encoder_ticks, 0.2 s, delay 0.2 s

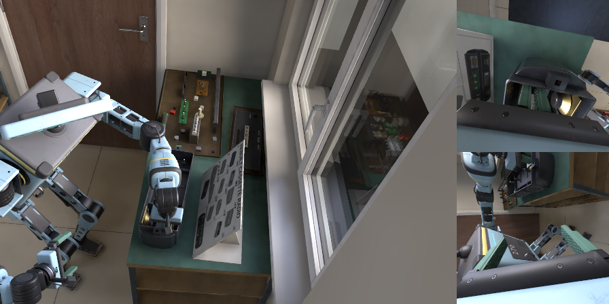R joints 111 88 -69 110 148 -80 -1, 397 -322 233, -6 85 -53, 36 -47 -80, 110. L joints 120 -3 -84 55 -95 94 -16, 597 -38 89, 0 0 -100, -96 -28 0, 8. Torso joints 334. Base. Camera 943 -758 1461, -15 65 -75, 92 36 13
3309,3049,1266,3295,3736,1134,2031,110,3418,2013,1087,2672,970,3115,1867,8,334,0,0,2048

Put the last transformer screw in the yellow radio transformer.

3309,3049,1266,3295,3736,1134,2031,110,3407,2017,1085,2677,968,3105,1863,0,334,0,0,2048
